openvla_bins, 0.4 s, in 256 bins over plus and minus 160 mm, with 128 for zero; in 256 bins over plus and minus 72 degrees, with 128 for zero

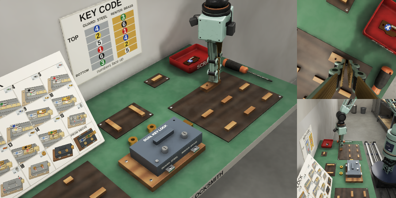R 233 -84 1291, 8 80 59, 45 -56 70, 8. Base. Camera 750, -8 -81 -59

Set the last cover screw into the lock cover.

127 118 119 128 128 128 1 128 128 128
